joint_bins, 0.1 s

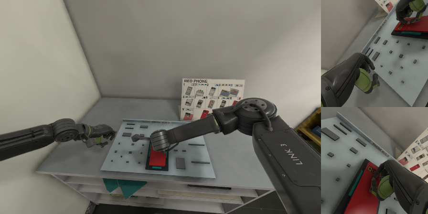R joints 94 8 -114 106 -131 76 -68, 446 38 33, 0 0 -100, 100 -2 0, 1, tips 17 34 106, 18 57 108, 6 44 69, -10 41 61, -22 40 55. L joints 107 81 -123 123 68 -40 25, 421 300 71, 0 0 -100, -90 43 -1, 5, tips 17 -32 107, 18 -61 108, 6 -43 75, -10 -40 67, -21 -39 60. Torso joints 377. Base. Camera 109 9 559, 79 5 -61, 7 -100 0

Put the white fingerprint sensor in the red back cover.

128 128 128 128 127 128 128 0 128 128 128 128 128 128 128 128 128 128 128 128 128 128 128 128 128 128 128 128 128 128 14 128 128 128 128 128 128 128 128 128 128 128 128 128 128 128 128 128 128 128
